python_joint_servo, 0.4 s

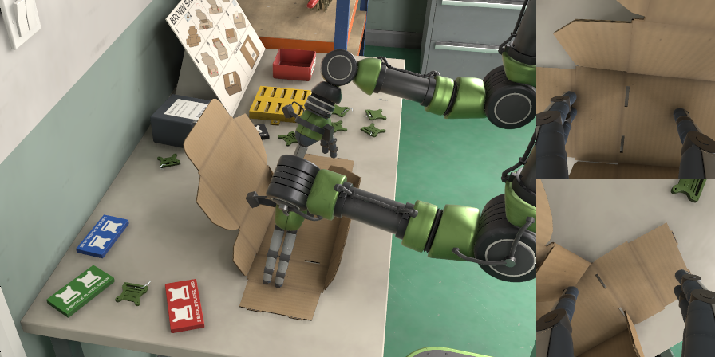R joints -6 -1 104 28 -80 119, 495 -143 45, 6 -11 -99, -42 -91 7, 126, tips 0 -75 146, 12 74 146, -12 74 147. L joints -7 0 97 38 -84 95, 495 106 17, 15 2 -99, 1 -100 -2, 126, tips 0 76 145, 12 -74 147, -12 -75 146. Torso joints 686. Base. Camera 278 985 868, 21 -77 -60, -97 -26 -1
right.servo_j([-0.102, -0.012, 1.807, 0.491, -1.393, 2.079])
right.gripper.move(0.126)
right.move_thumb(0.000, -0.075, 0.146)
right.move_index(0.012, 0.074, 0.146)
right.move_middle(-0.012, 0.074, 0.147)
left.servo_j([-0.124, 0.008, 1.686, 0.660, -1.470, 1.660])
left.gripper.move(0.126)
left.move_thumb(0.000, 0.076, 0.145)
left.move_index(0.012, -0.074, 0.147)
left.move_middle(-0.012, -0.075, 0.146)
torso.move(0.686)
base.move(0.000, 0.000, 0.000)

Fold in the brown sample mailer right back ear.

right.servo_j([-0.118, 0.007, 1.776, 0.489, -1.375, 2.085])
right.move_thumb(0.000, -0.076, 0.145)
right.move_index(0.012, 0.074, 0.147)
left.servo_j([-0.124, 0.006, 1.648, 0.661, -1.444, 1.636])
left.gripper.move(0.118)
left.move_thumb(0.000, 0.064, 0.149)
left.move_middle(-0.012, -0.049, 0.153)
torso.move(0.685)
